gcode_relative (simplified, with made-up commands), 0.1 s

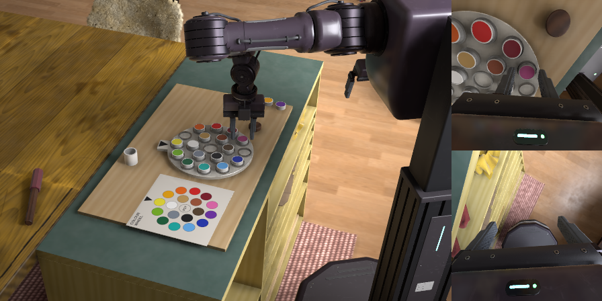R 376 -24 87, 27 1 -96, 1 -100 -1, 110. L 271 378 53, 0 0 -100, -18 -98 0, 42. Base. Camera -1139 719 1100, 78 -16 -61, -19 -98 2

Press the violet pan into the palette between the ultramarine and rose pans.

T1 G91 G1 X-0.5 Y-0.3 Z0.2
T2 G91 G1 X4.8 Y-4.7 Z4.9 A-0.1 B0.2 C-3.6 S41.8
